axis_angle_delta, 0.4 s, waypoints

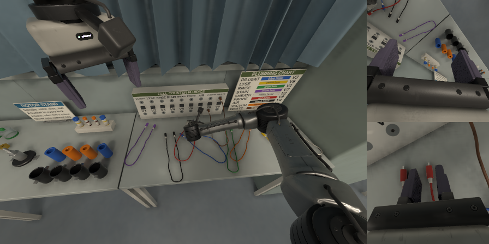R 548 -432 47, 48 -67 -56, -81 -58 0, 27. L 471 -76 477, 0 0 -100, 0 100 0, 94. Base. Camera 220 -51 605, 51 -44 -74, -65 -76 0

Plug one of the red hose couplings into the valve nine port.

right position: 0.9 -1.4 -2.5; rotation: -0.02 0.06 1.00 0.5
left position: 0.0 0.0 0.0
base: 0.0 0.0 0.0
